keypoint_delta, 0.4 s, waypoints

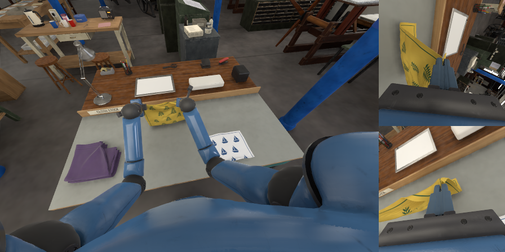R -43 584 600, -15 63 76, 98 20 3, 2. L -294 567 545, -15 63 77, -12 -78 61, 3. Base. Head -11 55. Camera 1751, 0 82 57, 100 0 0

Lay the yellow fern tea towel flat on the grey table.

R502508487506505498498503498 L503511486499499502500505495 B500500500
